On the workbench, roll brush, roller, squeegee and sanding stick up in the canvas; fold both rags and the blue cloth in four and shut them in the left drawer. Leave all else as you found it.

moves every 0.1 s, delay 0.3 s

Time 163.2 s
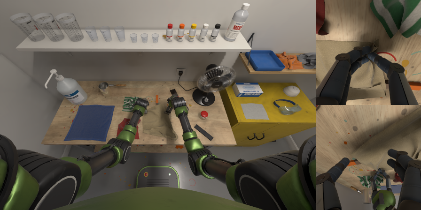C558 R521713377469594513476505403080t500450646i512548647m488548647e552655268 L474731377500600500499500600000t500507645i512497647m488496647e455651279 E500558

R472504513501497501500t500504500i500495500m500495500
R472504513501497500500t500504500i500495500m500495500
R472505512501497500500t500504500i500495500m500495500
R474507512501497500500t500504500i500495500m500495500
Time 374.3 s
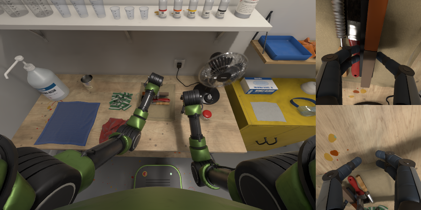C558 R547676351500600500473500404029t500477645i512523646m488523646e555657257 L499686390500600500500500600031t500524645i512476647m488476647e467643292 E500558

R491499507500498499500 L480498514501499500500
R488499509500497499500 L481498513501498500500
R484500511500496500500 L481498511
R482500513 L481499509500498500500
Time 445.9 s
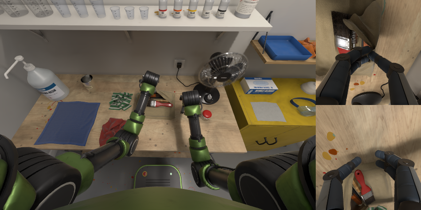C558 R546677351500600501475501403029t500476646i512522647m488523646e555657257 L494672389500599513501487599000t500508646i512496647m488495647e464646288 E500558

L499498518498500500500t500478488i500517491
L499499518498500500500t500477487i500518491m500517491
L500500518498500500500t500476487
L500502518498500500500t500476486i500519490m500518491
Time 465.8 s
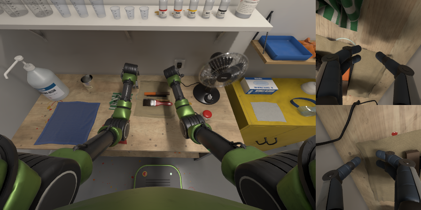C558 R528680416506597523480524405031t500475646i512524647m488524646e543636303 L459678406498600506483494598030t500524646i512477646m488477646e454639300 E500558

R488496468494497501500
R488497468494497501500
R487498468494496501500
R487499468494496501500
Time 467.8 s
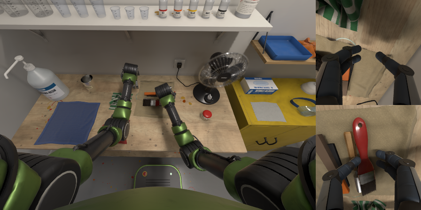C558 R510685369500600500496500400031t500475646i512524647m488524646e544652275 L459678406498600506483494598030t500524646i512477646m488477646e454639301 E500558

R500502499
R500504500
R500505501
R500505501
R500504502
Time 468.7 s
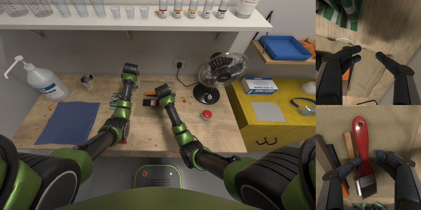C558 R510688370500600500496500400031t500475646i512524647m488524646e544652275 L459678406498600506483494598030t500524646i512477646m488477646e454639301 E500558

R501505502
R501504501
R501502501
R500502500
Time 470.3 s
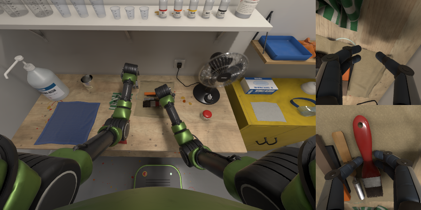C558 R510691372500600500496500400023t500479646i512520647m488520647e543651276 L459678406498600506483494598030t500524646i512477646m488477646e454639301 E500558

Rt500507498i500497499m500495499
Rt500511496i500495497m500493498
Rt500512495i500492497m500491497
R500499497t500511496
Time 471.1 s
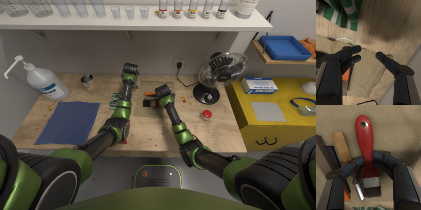C558 R510691372500600500496500400018t500483645i512517646m488519646e544651276 L459678406498600506483494598030t500524646i512477646m488477646e454639301 E500558

R499499494
hold
R500499497
hold
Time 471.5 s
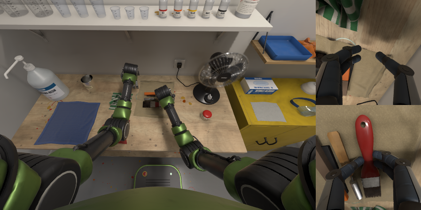C558 R510691370500600500496500400018t500482645i512517646m488518646e544652275 L459678406498600506483494598030t500524646i512477646m488477646e454639301 E500558

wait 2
Rt500505499i500496499m500495499
R500500499500501501500t500501500i500499500m500499500
Rt500499500i500502500m500502500
Rt500498500i500503500m500503500
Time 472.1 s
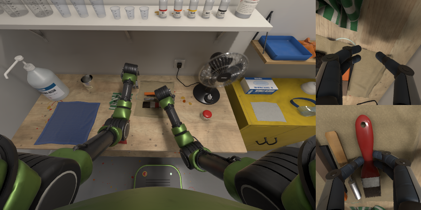C558 R509691369500600500496500400018t500482645i512517646m488518646e544652274 L459678406498600506483494598030t500524646i512477646m488477646e454639301 E500558

Rt500498500
hold
Rt500498500i500502500
hold
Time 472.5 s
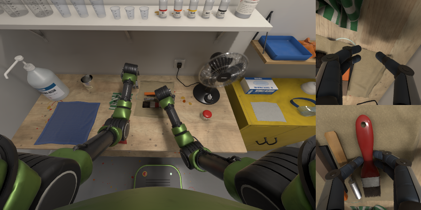C558 R509691369499600500495500400022t500480645i512519647m488520646e544652274 L459678406498600506483494598030t500524646i512477646m488477646e454639301 E500558

hold
Rt500504500i500495500m500496500
R500499499501499499500t500505500
Rt500505500i500495500m500495500
Rt500501500i500499500m500499500
Rt500508497i500494498m500494498
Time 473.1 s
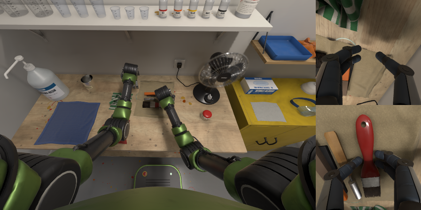C558 R509691369499600500495500400024t500479645i512520647m488521646e544652274 L459678406498600506483494598030t500524646i512477646m488477646e454639301 E500558

Rt500516493i500488495m500488496
Rt500521490i500483493m500484494
Rm500484494
Ri500483493
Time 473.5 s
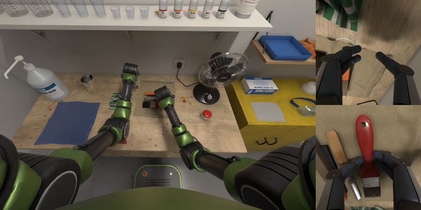C558 R509691369500600501496501400019t500481646i512518647m488519647e544652274 L459678406498600506483494598030t500524646i512477646m488477646e454639301 E500558

Rt500516493i500483493m500484494
Rt500510497i500485494m500487495
Rt500505499i500491497m500492497
R501502500t500502501i500495499m500496499
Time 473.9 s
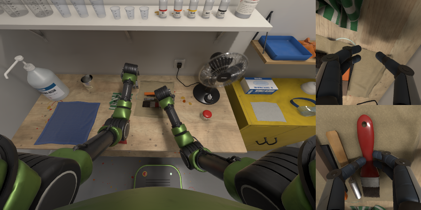C558 R509691369500600501496501400011t500488642i512516646m488517646e544652274 L459678406498600506483494598030t500524646i512477646m488477646e454639301 E500558

R501502501t500498502i500498500m500499500
R501502503499499500500
R501502505
R501502506499500500500t500499500
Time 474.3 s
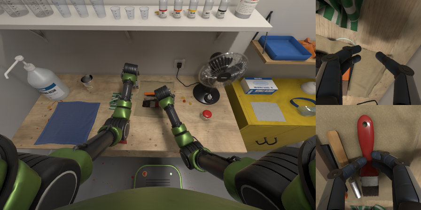C558 R509690370500600501496501400009t500488643i512514645m488515645e544652275 L459678407498600506483494598030t500524646i512477646m488477646e454639301 E500558

R501502506
R501502506500501500500
R501502506
R501502506
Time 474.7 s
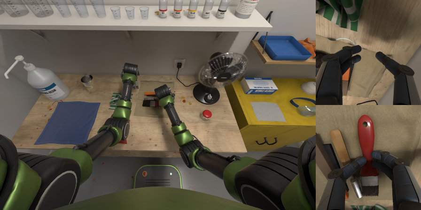C558 R509690371500600500497500400010t500487644i512514646m488515646e543652276 L459678407498600506483493598030t500524646i512477646m488477646e454639301 E500558

R501502506500501500500
R501502506
R501502507
R500502506500501500500
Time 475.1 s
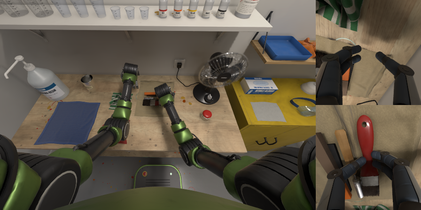C558 R509690373500600500496500400010t500487644i512514646m488515646e543651278 L459678407498600506483493598030t500524646i512477646m488477646e454639301 E500558

R500502505t500502500
R500502503
R500502502
hold
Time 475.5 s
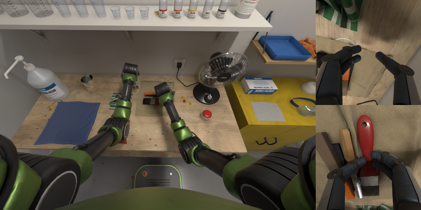C558 R509690376500600500496500400010t500487644i512514646m488515646e542650280 L459678407498600506483494598030t500524646i512477646m488477646e454639301 E500558

hold
hold
hold
R501502498
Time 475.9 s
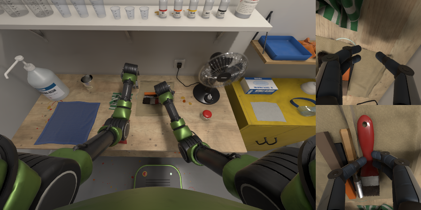C558 R509690377500600500495500400010t500488644i512514646m488516646e542649281 L459678407498600506483493598030t500524646i512477646m488477646e454639301 E500558

R501503496
R501503494500501500500
R500503491
R500503489
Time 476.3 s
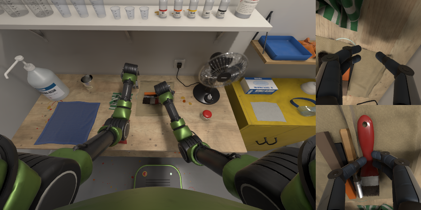C558 R509690377500600500495500400010t500488644i512514646m488515646e542649281 L459678407498600506483494598030t500524646i512477646m488477646e454639301 E500558

R501504488
R501504489
R501504491
R501504492499501501500
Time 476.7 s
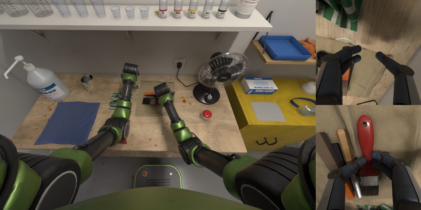C558 R509690374500600501494501400010t500487644i512514646m488515646e542650279 L459678406498600506483494598030t500524646i512477646m488477646e454639301 E500558

hold
R501504495
hold
hold
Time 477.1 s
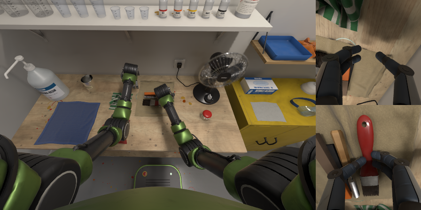C558 R509690372500600501494501400010t500487644i512514646m488515646e543651277 L459678406498600506483494598030t500524646i512477646m488477646e454639301 E500558

hold
R501503496499500499500
R501501495499499499500t500501500i500499500m500499500
R500498495t500499500i500501500m500501500
R499495496t500498500i500502500m500503500
R496493498t500495500i500505500m500505500
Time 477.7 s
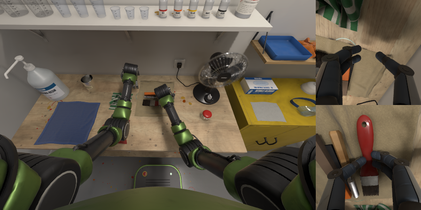C558 R509690372500600500494500400010t500487644i512514646m488515646e543651277 L459678406498600506483494598030t500524646i512477646m488477646e454639301 E500558

R493492500t500491501i500509501m500508501
R491495500t500483501i500517501m500516501
R490497500t500479502i500520501m500520501
R489499500t500484501i500516500
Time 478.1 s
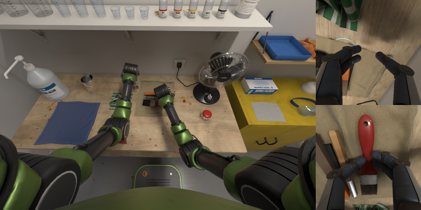C558 R509689371500600500494500400013t500485644i512515646m488516646e543651276 L459678406498600506483494598030t500524646i512477646m488477646e454639301 E500558

R489499501t500491500
R489499501t500496500
R489499500
R489500499t500499500
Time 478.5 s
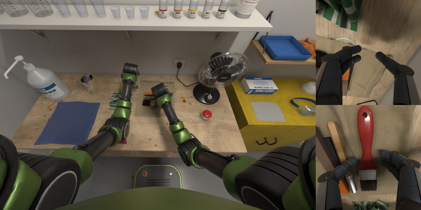C558 R505688371500600499494499400054t500464646i512535647m488536647e541651278 L459678406498600506483494598030t500524646i512477646m488477646e454639301 E500558

R489499499
R489499500
R489499500
R489500500
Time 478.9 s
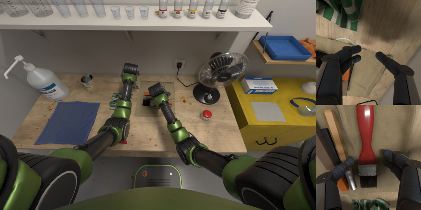C558 R501688371500600499494499400061t500460646i512539647m488539647e539650279 L459678406498600506483494598030t500524646i512477646m488477646e454639301 E500558

R489500500
R490499500
R492499499
R494499499
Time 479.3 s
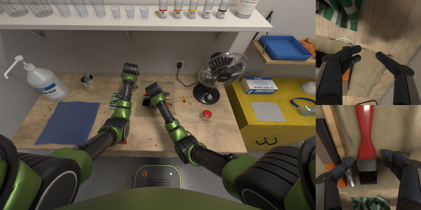C558 R497688372500600500494500400061t500460646i512539647m488539647e538649280 L459678406498600506483494598030t500524646i512477646m488477646e454639301 E500558

R495499499
hold
hold
hold
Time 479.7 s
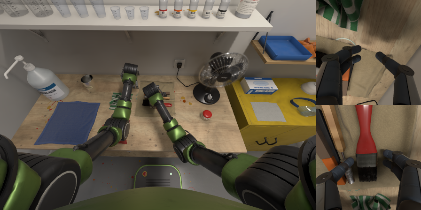C558 R494688372500600499494499400061t500460646i512539647m488539647e536648281 L459678406498600506483494598030t500524646i512477646m488477646e454639301 E500558

hold
hold
R501500499
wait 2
R503499500t500503500i500498500m500498500
R504498500500501500500t500510498i500493499m500492499
R506497501500503500500t500504500i500497500m500497500
R506498501500504500500t500499500i500500501m500501500
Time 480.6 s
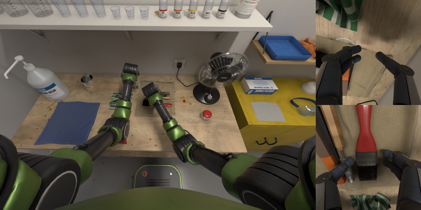C558 R493688372500600500494500400061t500460646i512539647m488539647e536648281 L459678406498600506483494598030t500524646i512477646m488477646e454639301 E500558

R506500501i500502501m500502501
R504504500501502500500i500501500m500501500
R503506499
R501507499
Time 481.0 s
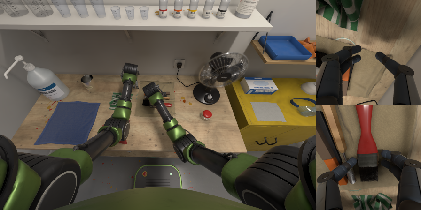C558 R495687372500600499492499400053t500465645i512535647m488535647e536648281 L459678406498600506483494598030t500524646i512477646m488477646e454639301 E500558

R501506499
R500506499
R500505499
R500503499
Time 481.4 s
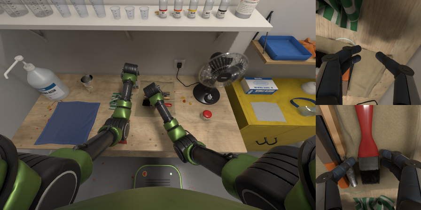C558 R496689373500600500490500401056t500463645i512536647m488536647e537648281 L459678406498600506483494598030t500524646i512477646m488477646e454639301 E500558

hold
R501500499
hold
hold
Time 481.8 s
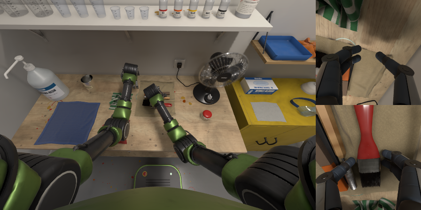C558 R496691373500600500490500401056t500463645i512536647m488536647e537648281 L459678406498600506483494598030t500524646i512477646m488477646e454639301 E500558

R500499499t500505500i500495500m500495500
hold
Rt500505500i500495500m500495500
Rt500505500i500495500m500495500
R500499500t500499500i500495500m500500499
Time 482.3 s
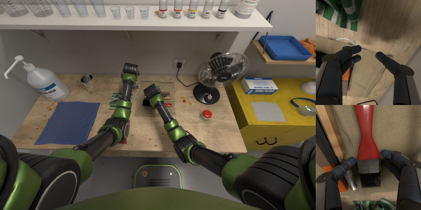C558 R496692373500600500490500401052t500465645i512534647m488534647e537648281 L459678406498600506483494598030t500524646i512477646m488477646e454639301 E500558

Rt500499500i500495500
Rt500507499i500495499m500494499
R500499499t500516496i500490497m500488498
Rt500522494i500485496m500484497
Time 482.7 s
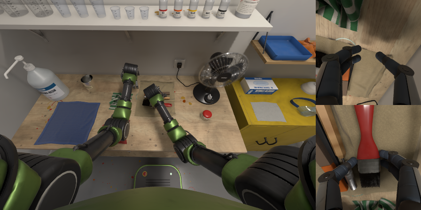C558 R496692373500600500490500401047t500466645i512530647m488532646e537648281 L459678406498600506483494598030t500524646i512477646m488477646e454639301 E500558

Rm500484497
hold
R501497498
R501494498 L499499499
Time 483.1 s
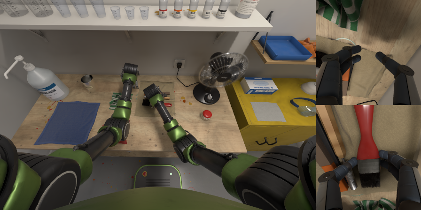C558 R496692373500600500490500401044t500469645i512529647m488531646e537648281 L459678406498600506483494598030t500524646i512477646m488477646e454639301 E500558

R500490499 L497499500501499500500
R500487499 L495499500501498500500
R500485501499499500500 L495499500
R500484503 L495499500500498500500
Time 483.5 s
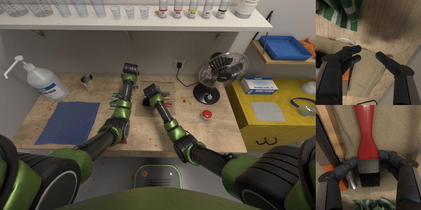C558 R496691373500600500490500401044t500469645i512529647m488531646e537648281 L459678406498600506483494598030t500524646i512477646m488477646e454639301 E500558

R499485507500499500500 L495499501500498500500
R499488510500498500500 L494499502500498500500
R499491513 L494499502501498500500
R500494515500498500500 L494499502501498500500
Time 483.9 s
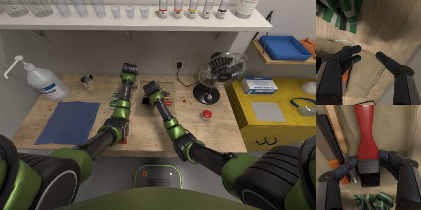C558 R495686374500600499491499400044t500469645i512529647m488531646e536647282 L457678407498600507481493598030t500524646i512477646m488477646e453639301 E500558

R500496515500498500500 L495499502500498500500
R499497515500497500500 L496499502500498500500
R499498515 L497499502500498500500
R499498515501498501500 L497499503500498500500
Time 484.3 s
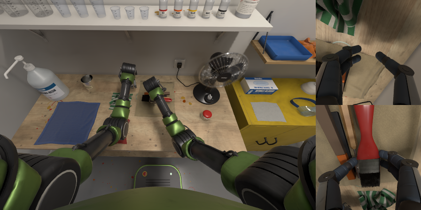C558 R495683378500600499493499400044t500469645i512529647m488531646e535645286 L455678408498600507478492597030t500524646i512477646m488477646e452639301 E500558

R500499515501498501500 L496499503500498500500
R500499515501498500500 L496499503
R500500514500498500500 L497499503500498500500
R499501512 L497498503
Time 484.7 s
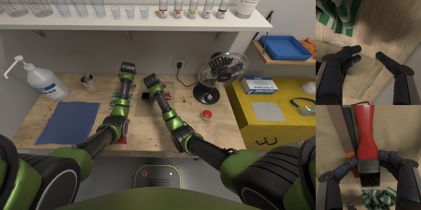C558 R494683384500600499496499400044t500469645i512529647m488531646e533642290 L453678409498600507476493597030t500524646i512477646m488477646e452638302 E500558

R499502510 L498498503
R500503507 L498499502
hold
R501500502
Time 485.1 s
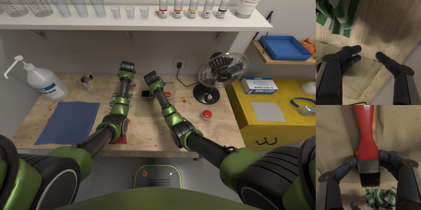C558 R494683389500600499498499400044t500469645i512529647m488531646e532639294 L452678411498600507474493596030t500524646i512477646m488477646e452637304 E500558

hold
R501499499
hold
hold
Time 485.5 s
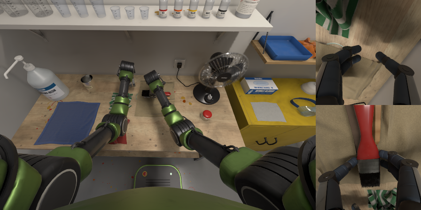C558 R494684391500600499498499400044t500469645i512529647m488531646e532638296 L452678411498600507474493596030t500524646i512477646m488477646e452636304 E500558

R500500499500499500500
R501502499500498500500
R501502500
R501502500501498500500
R501502500501498500500
R501502500501498500500
R501501499
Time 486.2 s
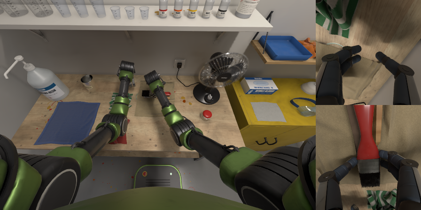C558 R494685391500600499500499400044t500469645i512529647m488531646e532638296 L452678411498600507474493596030t500524646i512477646m488477646e452636305 E500558

hold
hold
hold
Rt500510498i500492499m500492499
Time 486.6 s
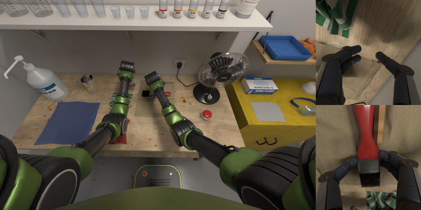C558 R494686392500600500502500400044t500469645i512529647m488531646e532638296 L452678411498600507474493596030t500524646i512477646m488477646e451636305 E500558

R501499500t500500499i500499500m500499500
Rt500498500i500501500m500501500
Rt500497500i500503500m500503500
Rt500497501i500504500m500504500
Rt500495501i500507500m500506500
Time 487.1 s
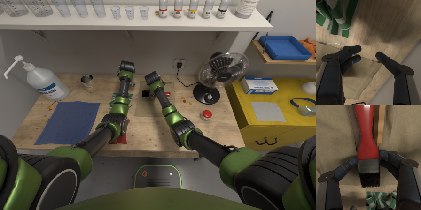C558 R494686392500600500502500400046t500467645i512530647m488532647e532639296 L452678411498600507474493596030t500524646i512477646m488477646e452636305 E500558

Rm500504500
Rt500497500
hold
R500498499499500499500
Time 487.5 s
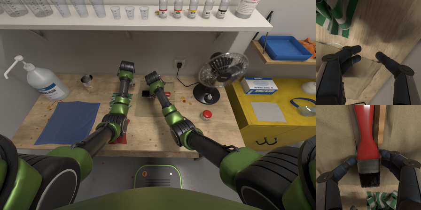C558 R494686392500600500502500400055t500463646i512535647m488537647e532638296 L452678411498600507474493596030t500524646i512477646m488477646e451636305 E500558

R500494499
R500489499
R501486498
R500485499
R501489499
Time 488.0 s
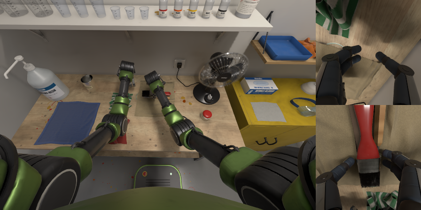C558 R494685392501600500502500400059t500461646i512537647m488538647e532638297 L452678411498600507474493596030t500524646i512477646m488477646e451636305 E500558

hold
hold
hold
R506497500t500504500i500496500m500496500 L501499500t500499500
